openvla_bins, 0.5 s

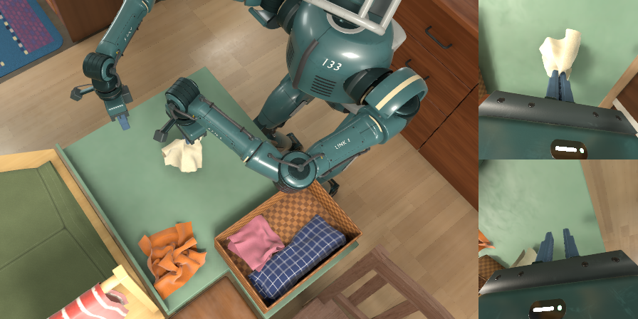R -319 -105 1281, 8 56 83, -37 -75 55, 20. L -134 -57 1215, -4 42 91, -61 -73 31, 2. Base. Camera 1212, 4 -42 -91

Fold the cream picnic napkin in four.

128 128 128 128 128 128 47 126 138 123 127 138 150 0 128 128 128
